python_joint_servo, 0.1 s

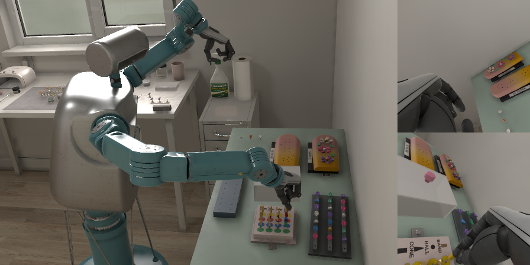R joints -46 112 52 79 122 -43 -31, 625 -440 66, 7 2 -100, 88 47 7, 0, tips 8 42 124, 18 43 123, 6 44 65. L joints 129 21 -60 96 78 -115 69, 515 83 336, 0 0 -100, -100 0 0, 7, tips 18 -31 106, 18 -63 108, 7 -43 74. Torso joints 150. Base. Camera 339 -1524 879, 4 89 -45, 99 -9 -9
right.servo_j([-0.799, 1.963, 0.909, 1.370, 2.138, -0.753, -0.550])
right.gripper.move(0.000)
right.move_thumb(0.008, 0.042, 0.124)
right.move_index(0.018, 0.043, 0.123)
right.move_middle(0.006, 0.044, 0.065)
left.servo_j([2.249, 0.368, -1.045, 1.682, 1.358, -2.011, 1.199])
left.gripper.move(0.007)
left.move_thumb(0.018, -0.031, 0.106)
left.move_index(0.018, -0.063, 0.108)
left.move_middle(0.007, -0.043, 0.074)
torso.move(0.150)
base.move(0.000, 0.000, 0.000)

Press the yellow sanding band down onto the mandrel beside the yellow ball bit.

right.servo_j([-0.789, 1.963, 0.909, 1.367, 2.137, -0.766, -0.548])
right.move_thumb(0.016, 0.047, 0.123)
right.move_index(0.018, 0.045, 0.124)
left.move_thumb(0.017, -0.030, 0.106)
left.move_middle(0.007, -0.043, 0.073)
